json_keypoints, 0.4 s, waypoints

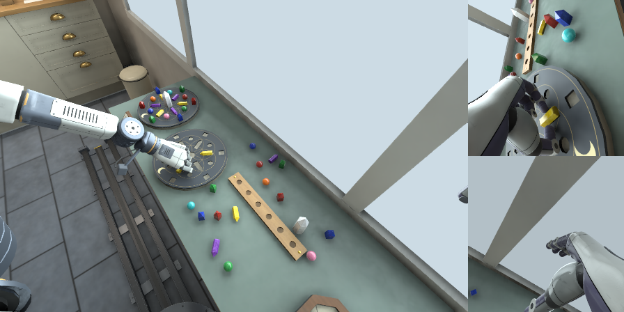R 641 -63 395, 0 0 -100, 100 0 0, 96, tips 15 -12 123, 21 106 124, 4 106 125, -13 107 122, -28 104 102. L 377 458 16, 31 15 -94, -51 86 -3, 14, tips 16 -21 107, 19 -57 108, 7 -44 67, -10 -42 60, -22 -40 54. Camera 276 11 632, 35 49 -79, 81 -59 -1
{"right": {"points": [640.8, -62.7, 515.3, 582.8, -62.7, 395.3, 698.8, -62.7, 395.3], "thumb": [14.9, -12.0, 123.1], "index": [21.1, 105.6, 124.2], "middle": [3.9, 106.3, 125.3], "ring": [-12.6, 106.7, 121.6], "little": [-28.1, 104.4, 102.2]}, "left": {"points": [339.9, 439.4, 129.0, 368.7, 472.2, 16.0, 386.0, 443.3, 17.0], "thumb": [16.2, -21.5, 106.8], "index": [19.2, -56.9, 107.6], "middle": [6.6, -43.5, 67.5], "ring": [-9.9, -41.7, 60.4], "little": [-21.7, -40.4, 54.5]}}

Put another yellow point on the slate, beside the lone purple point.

{"right": {"points": [641.0, -62.8, 515.1, 583.0, -62.8, 395.1, 699.0, -62.8, 395.1]}, "left": {"points": [339.8, 438.6, 130.7, 363.8, 479.5, 17.4, 390.7, 434.5, 19.0], "thumb": [15.0, -11.6, 109.0], "index": [16.6, -74.2, 107.1], "middle": [6.6, -43.4, 73.6], "ring": [-9.9, -40.0, 64.6], "little": [-21.8, -40.4, 57.0]}}
